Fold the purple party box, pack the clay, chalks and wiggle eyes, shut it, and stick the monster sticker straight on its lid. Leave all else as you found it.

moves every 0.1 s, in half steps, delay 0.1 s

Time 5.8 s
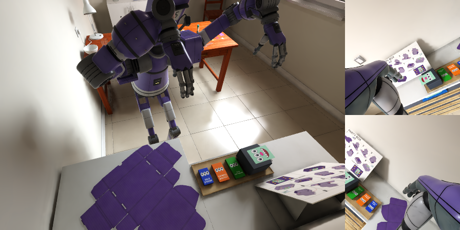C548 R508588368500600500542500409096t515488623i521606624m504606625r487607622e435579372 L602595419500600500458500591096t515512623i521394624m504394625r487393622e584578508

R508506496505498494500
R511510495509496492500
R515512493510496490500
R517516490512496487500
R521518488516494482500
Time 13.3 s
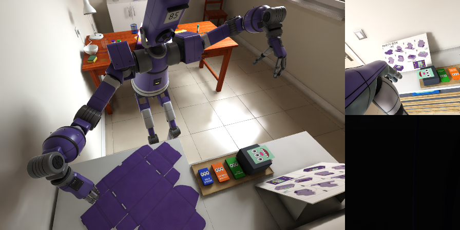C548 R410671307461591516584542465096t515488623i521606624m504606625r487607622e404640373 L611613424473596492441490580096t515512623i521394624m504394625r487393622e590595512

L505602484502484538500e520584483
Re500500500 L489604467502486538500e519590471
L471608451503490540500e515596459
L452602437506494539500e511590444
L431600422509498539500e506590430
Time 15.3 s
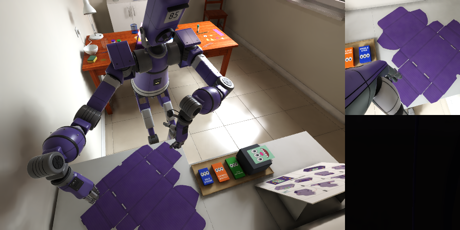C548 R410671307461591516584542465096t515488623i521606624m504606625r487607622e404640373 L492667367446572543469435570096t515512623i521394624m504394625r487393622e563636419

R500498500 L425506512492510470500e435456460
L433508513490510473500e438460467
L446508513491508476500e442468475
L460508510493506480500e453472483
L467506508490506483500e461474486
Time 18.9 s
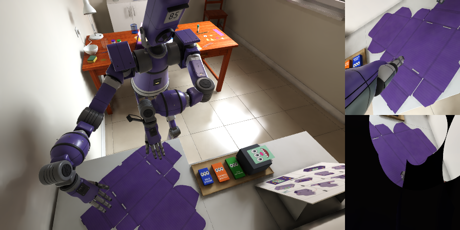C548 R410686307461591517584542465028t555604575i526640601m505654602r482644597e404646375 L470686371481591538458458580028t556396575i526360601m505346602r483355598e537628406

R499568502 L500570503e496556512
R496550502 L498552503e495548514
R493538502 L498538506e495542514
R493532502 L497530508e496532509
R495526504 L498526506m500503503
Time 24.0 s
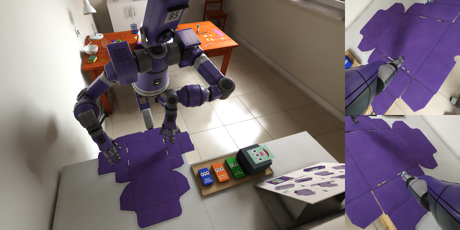C548 R411696366478595524562532428022t555604575i526641600m510640614r482644597e372664433 L492696405503592540507460591021t556396575i526360601m498361615r483355598e567642424

R476516408480478490500 L437510548490494500500m504492492e442526475
R476520408480478490500 L437514548490494500500e436526475
R476522408480478490500m500501499 L437514548492496501500
R476522408478478489500 L436514547492496501500
R478520412480478490500 L440514545490496500500e424546496
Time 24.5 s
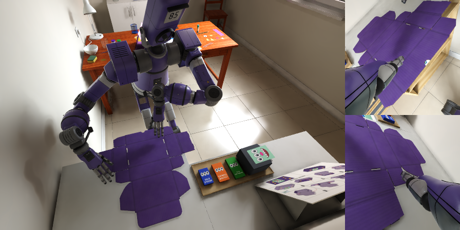C548 R404700340485599503579514440028t555604575i526641600m504653602r482644597e374662420 L475698418500595532502468595028t556396575i526360601m504347602r483355598e550649417

R482522420482480491500 L449514539492496501500e433554510
R490522436484484491500 L463514527494498501500e453552520
R502522454488488489500 L478516516e472540521
R508522469493492490500 L492518507e493526517
R511524475494494491500 L500518503500500500500e503520517
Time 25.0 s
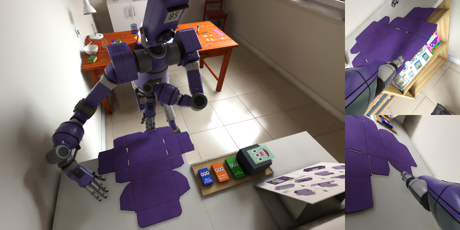C548 R401705320496599487588497453029t555604575i526641600m504653602r482644597e380662407 L463702426499597526500474597028t556396575i526360601m505347602r483355598e535662420

R511524478496494492500 L502518501e504520518
R511524478495494494500 L500516500e504518518
R511524478494494491500 L500516500e504518515
R509522477494494491500 L501516498e504518515
R509522477496494492500 L500518500e503516517
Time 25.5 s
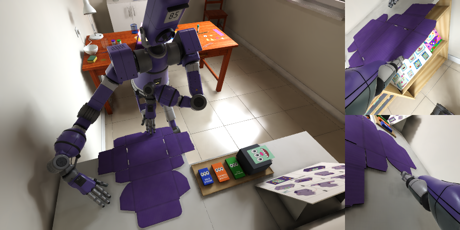C548 R404712313506598483590487459029t555604575i526641600m504653602r482644597e387664400 L463707427500597526500474597028t556396575i526360601m504346602r483355598e536667424

R509522477496494492500 L500518500
R510522480496494492500 L500516500
R507514488 L500510500m500501501
hold
R499500502500500500500
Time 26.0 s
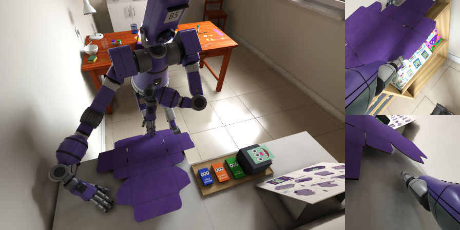C548 R407717308514597480591479464029t555604575i526641600m504653602r482644597e394662392 L463710426500597526500474597028t556396575i526360601m504346601r483355598e537670427

hold
R503502500
R520506503499498494500 Lm500502502
R541512508501494488500
R550514509502494487500
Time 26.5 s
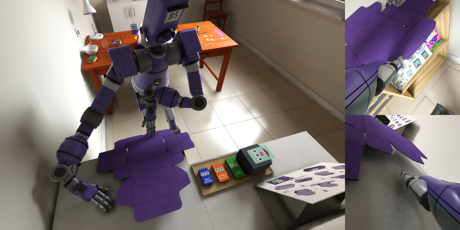C548 R409717308516597480591478465029t555604575i526641600m504653602r482644597e395663392 L463710426499597525500475597028t556396575i526360601m504346601r483355598e537670427

R553512509501494488500 Lm500502502
R552508511502496491500
R552506511499498494500 Lm500502503
R556502511500498497500 Lm500502503
R555500513
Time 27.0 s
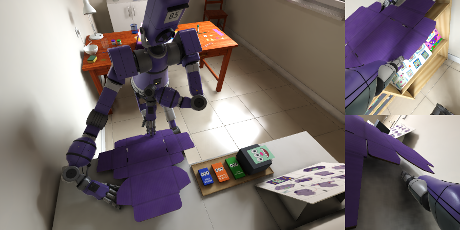C548 R423720311526595482590470469029t555604575i526641600m504653602r482644597e399668394 L463710426500597525500475597028t556396575i526360601m504347602r483355598e537670427

R553500512 Lm500501502
R549502511 Lm500501501
R531500508
Lm500499499
R500500500 Lm500501500
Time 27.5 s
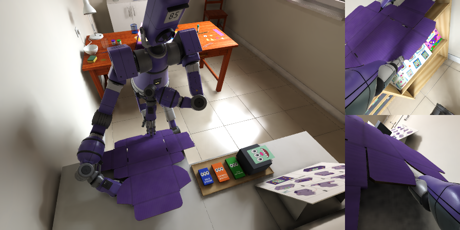C548 R436720314526595482590470469029t555604575i526641600m504653602r482644597e401674399 L463710426499597526500474597027t556396575i526360601m504348604r483355598e537670427

Lm500500499
L500498500
L502480501500498500500e494510508
L500460500497498500500e488516513
L499460487496500499500m500499500e488512509
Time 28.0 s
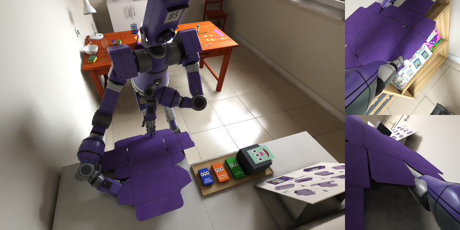C548 R436720314526595482590469469029t555604575i526641600m504653602r482644597e401674399 L463709427499597526499474597027t556396575i526360601m505348602r483355598e536670427

L500468466493500500500e494500498
L501482438490500500500e500502503
L502494417487500501500e505502504
L501500407486500499500e509490492
L499504407486500499500e509478482
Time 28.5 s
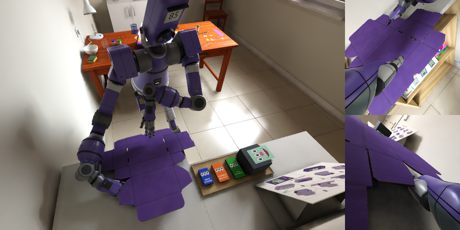C548 R436720314526595482590469469029t555604575i526641600m504653602r482644597e401674399 L463702416499598519499481598028t556396575i526360601m505346602r483355598e535672428

L498516424487500501500e508482486
L500528443490500500500
L500538473
L501544496
L500542507m500501501
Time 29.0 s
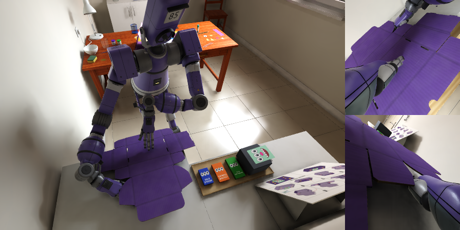C548 R436720314526595482590470469029t555604575i526641600m504653602r482644597e401674399 L463707396500600510499490600028t556396575i526360601m505346602r483355598e537669426

Rt499501500 L501538513m500502502
Ri500502496 L501530508i500498497r499499499
Rt500501500 L502520507507500500500i501499498m501506507
Rt501500500i501503495 Li501499498m501506507r500501500
Ri501503495 L502514504r500501501
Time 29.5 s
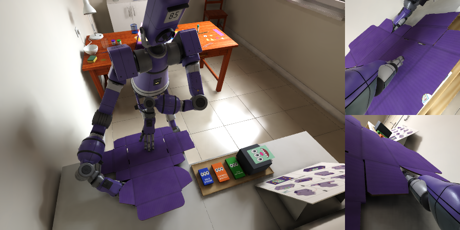C548 R436720314526595482590469469028t555604575i526641600m504653602r482644597e401674399 L462713397499600504499496600033t556396575i526356597m504341595r482353595e538672429

R501494498i501503494 Li501500499m501507508
R506476505500492507500i500503494 Li501499498m501508510r500504504
R511458513500484517500t501500500i500503494 Li501500499m501509511
R514452518500478520500t499500500i500503494 Li501500498m502509512r500505505
R514456525501476518500t501500499i501503493 Li502500498m502510513r500503504
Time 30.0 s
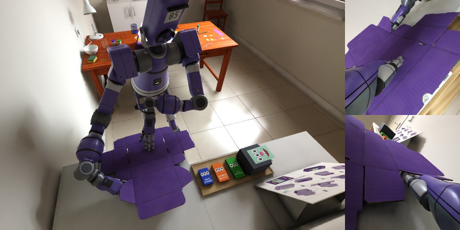C548 R437715315521596483594475475029t555604575i526643598m504653602r482644597e399672399 L463713397499600504498496600033t556396575i526356596m504341594r482353594e538672429

R511464533504472518500t498501499i501504492 Li502499497m502511514r500504504
R508474543508468516500t501500499 Li502499497r500504505
R508488550513466512500i500501498 Li502498495m503514516r500504505
R505496554513466509500t507498499i500500501 Li501497494m503515516r500505505
R503502554512474511500t509498498i500499503 Li501496493m504515516r501505505
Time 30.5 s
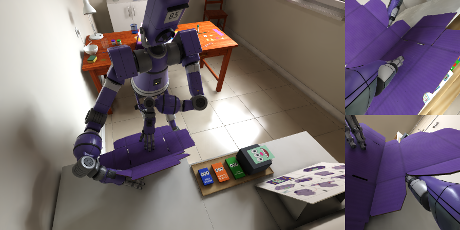C548 R439707325510599493599490500029t548606575i527647591m504653602r482644597e396667395 L463713397500600503498497600032t556396575i527356597m502343597r481355597e538672429

R493506554509482514500t509498499 Li500497494m504515516r501504505
R485510554503490520500t509497499i500498504 Li499499498m504515515r501504505
R484510553499496524500t508497500i500498504 Li499500500m504516516
R482508551497498528500t510496500 Lr500501501
R483508547495498526500 Lm504516515
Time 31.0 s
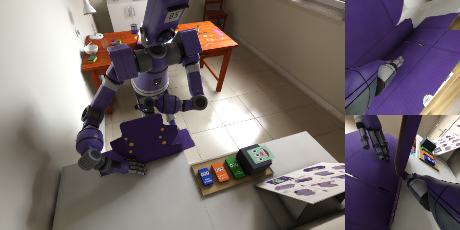C548 R436708339495600500599505513029t552605573i527645595m504653602r482644597e390666400 L463712397500600503498497600031t556396575i527356596m504345601r482358600e537672429

R489506532t510496501 Lr501500500
R497504508
R507500473502498491500 Lm504516514r500499499
R511494441503498480500t512494501
R499496427501500478500t508496501 Lr500498499
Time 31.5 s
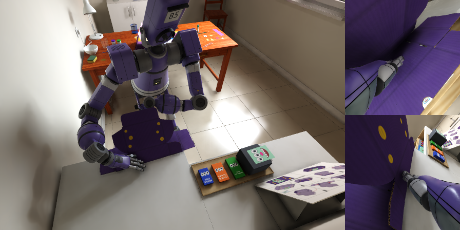C548 R435708343487599499598513513030t557604573i527644597m504653602r482644597e387665402 L463712397499600502498498600030t556396575i527356597m505346602r483357600e537672429

R482502427500504483500t504497501 Lm503516515r500498498
R456510431499510492500t502499501 Lm503517515
R438512442498514499500t499500501 Lm503517516
R427502461500522507500t500501500
R419490482501530513500t494503500
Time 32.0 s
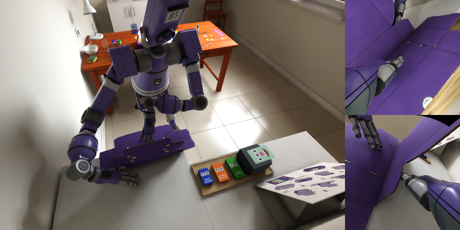C548 R428709325500600501600500507034t563600575i527644597m504653602r482644597e395662391 L463712397499600503498497600030t556396575i527356596m505347601r483355598e537672429

R416480503501534516500t495503499
R415472514501538518500 Lm503516515
R414470519502542521500
R419470520503540520500
R452482512503522512500t498501500 Lm503517516
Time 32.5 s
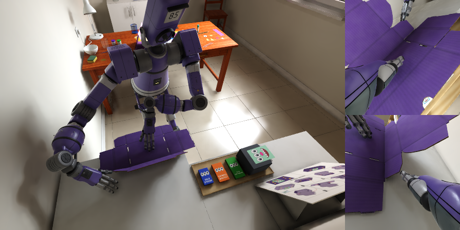C548 R404703326485599505595516473030t558603574i527644597m504653602r482644597e381656399 L463712397499600503498497600030t556396575i527356596m505346601r483355597e538672429

R486496502502506504500
hold
hold
hold
Rt501499500
R498502499
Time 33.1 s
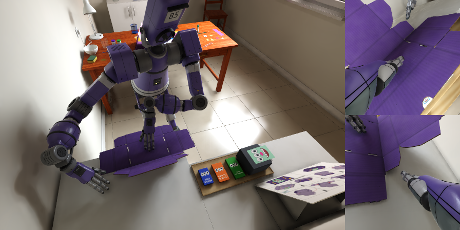C548 R398700328480598508591521464030t556604574i527644597m504653602r482644597e378654402 L463712397499600502498498600030t556396575i527356596m504346602r483355597e538672429

R498504499t499500500
Rt499500500
R500502497
hold
Lm502517515
R510502510500504503500
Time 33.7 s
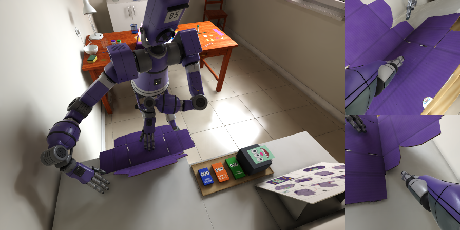C548 R398701328480598508591521464030t555604574i527644597m504653602r482644597e378654401 L463712397499600502498498600030t556396575i527356596m505346602r483355597e538672429

R528506530502512507500
R538508543502512507500 Lm503517515
R545506543502508504500
R540502544503506502500e496516529
R526496549e492514534
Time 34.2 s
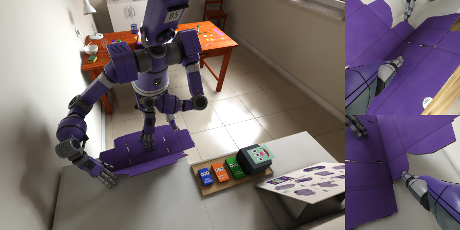C548 R406701337477597511587526457030t555604574i527644597m504653602r482644597e375656408 L463712397499600502498498600030t556396575i527356596m504347602r483355597e537672429

R511492553i499497503
R499490559i501497503
R502486561
R513484557502498501500i502501498
R529484549503498502500i502502497
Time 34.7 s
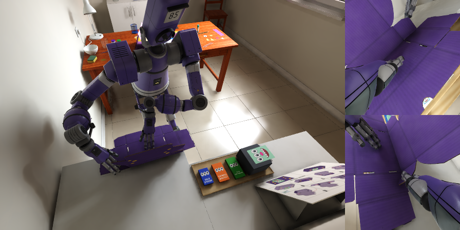C548 R409698353477597511586526456029t555604574i526641600m504653602r482644597e372659420 L463712397499600502498498600030t556396575i527356596m504347602r483355597e538672429

R542486541504498505500i502503496
R552486533505502506500i502502497
R555488533505506506500
R555492533504510505500
R556496536504516505500i502501499
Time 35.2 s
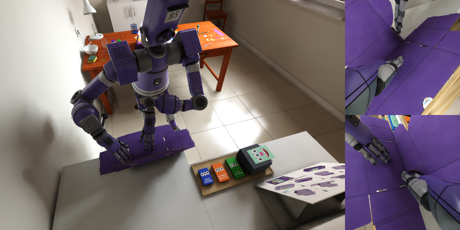C548 R421694364472595515583532454029t555604574i527643596m503653603r482644597e371659422 L463712397499600502498498600030t556396575i527356596m504347602r483355597e537672429

R554496537505520506500i500500501e513512485
R553496536506522505500i499500501e519516481
R521496518503512502500m502501498e506506492
R469494492501494498500e488492513
R430494474498482496500m501502498e480486530 Lm503516516
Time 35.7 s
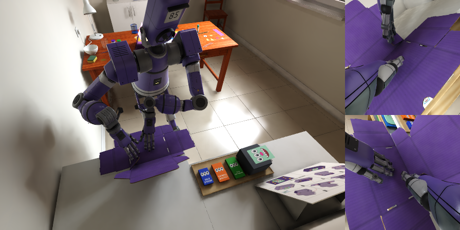C548 R432693372470593522574537444030t555604574i527644596m504653603r482644597e374661418 L463712397499600502498498600030t556396575i527356596m505347602r483355597e537672429

R418498470498480496500m500500501e481488536
R415502477498484496500m499501500e487496538
R411510487498488496500m499499501 Lm503515515
R412514495500492497500 L500516503m503517516
R418514497498494499500 L502512501m503516515
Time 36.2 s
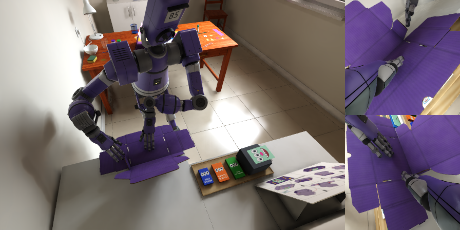C548 R408693366472595516583532455030t555604574i527644597m505654602r482644597e370660429 L463712397499600502498498600030t556396575i527356596m504346602r483355597e538672429

R435514497498496499500 L501502498
R460510498 L502486494e498488486
R481504499500498503500 L499482494m503512511e498486486
Lm502511508
R500500500500500500500 Lm501507504
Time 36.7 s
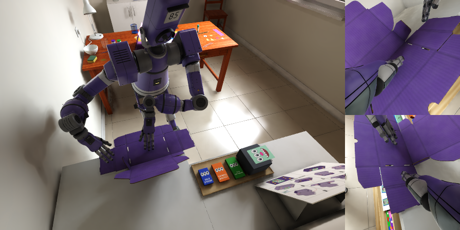C548 R396695366472595514585531458030t555604574i527644597m504653602r482644597e369660435 L463709395500600506498494600025t556396575i527356596m506356612r483355597e537670427

R500500500 L500502503m500504502
Lm500502501
R500496500 L502498501m499503503e496508512
R501482498e496478499 L500486500m499502502e487518535
R501466498497500500500e493458500 L501468498500500500500m498500501e479512552
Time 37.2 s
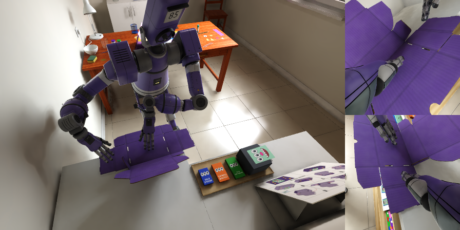C548 R396695366473595514585531458030t555604574i527644597m504653602r482644597e369659435 L463708395500600508499492600025t556396575i527355596m506358612r483355597e537670428

R501452498e492448501 L502452497498500499500m499492493e473500557
R501444498e492448497 L501444498498500499500m499491491e469490552
R501450498e494450498 L500450500m499491491e474480545
R500454500498500499500e494450501 L500454500e476474542
R500460500e495452504 L500460500m500497497e476472542
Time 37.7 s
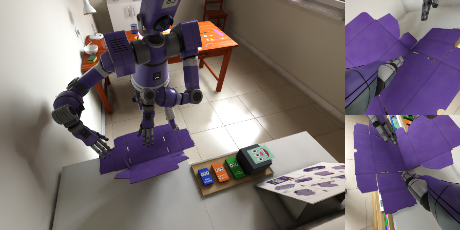C548 R396681365473595513585530457030t555604574i527644597m504653602r482644597e367646434 L463694395500600508499492600029t556396575i527355596m504348604r483355597e530669441

R499464502e494454501 L499464502e475472544
R499466502502500501500e494452501 L498468503e471472550
R499482504504500501500e496456502 L496482505502500501500e469474556
R498500503e496476502 L498500506e470494548
R499504502502500501500 Le481506526
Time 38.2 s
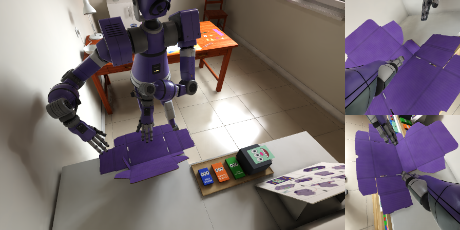C548 R396673366473595513585531457030t555604574i527644597m504653602r482644597e365633435 L463686395500600508499492600030t556396575i527355596m504346602r483355597e523662454

hold
hold
L501498498500500500500
B499500498
B494499488
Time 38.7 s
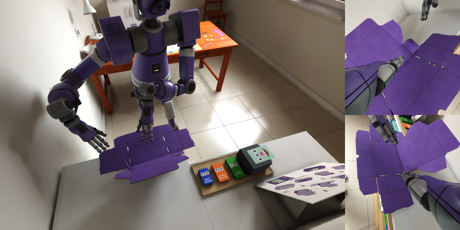C548 R396673366472595514585531458030t555604574i527644597m504653602r482644597e365632435 L463687396500600509499491600030t556396575i527355596m504346602r483355597e521663458

B485498471
B476497455
B471497445
B470497442
B474497450
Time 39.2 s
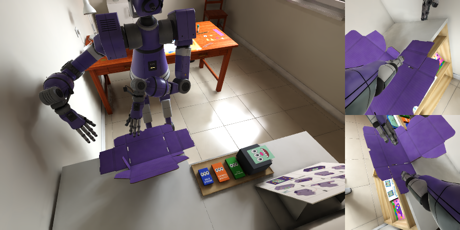C548 R378673384474595518579531447030t555604574i527644597m504653602r482644597e356632456 L448687405501600509511491599030t556396575i527355596m504346602r483355597e513663459

R502500497 B481498463
B492499482
hold
hold
hold
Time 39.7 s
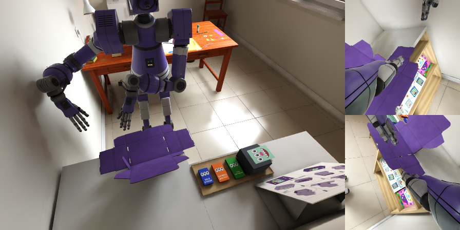C548 R363673403476595520572531438030t555604574i527644597m504653602r482644597e350632477 L436687416502600509523491597030t556396575i527355596m504346602r483355597e506663462

hold
hold
hold
hold
Lt501500500i500501501
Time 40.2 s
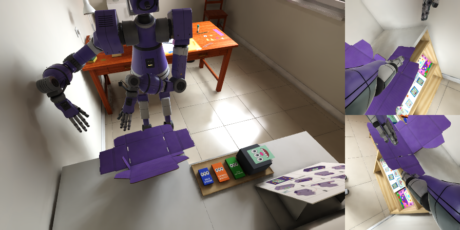C548 R364673402476595520572531439030t555604574i527644597m504653602r482644597e350632477 L436687416502600509523491597030t556396575i527355596m504346602r483355597e506663462

Lt513511507i499507508m500504504r500501501
Lt523538524i497515515m500515513r501508508
Lt509568541i495529522m500528518r502516514
Lt472588544i496529519m499537518r504528519
Lt442582527i497521512m499526511r504528516
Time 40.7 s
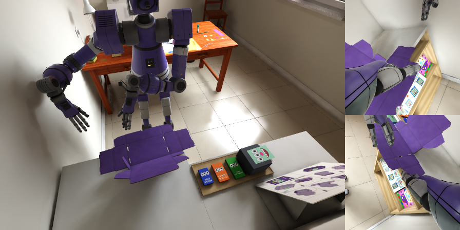C548 R364673402476595520572531439030t555604574i527644597m504653602r482644597e350632477 L436687416502600509523491597056t575443606i523378616m504368618r484367608e506663462

Li499511505m500518505
Lt474526498m500509501r501511504
Lt490509497
Lt494503499
Le513488475
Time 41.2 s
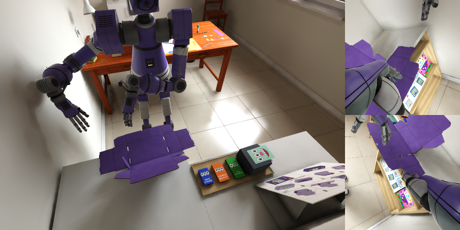C548 R364673403476595520572531439030t555604574i527644597m504653602r482644597e350632477 L436687416502600509523491597096t519511623i521394624m504393625r488393621e506663462

Le524478453
Le526472447
Le522474454
hold
hold
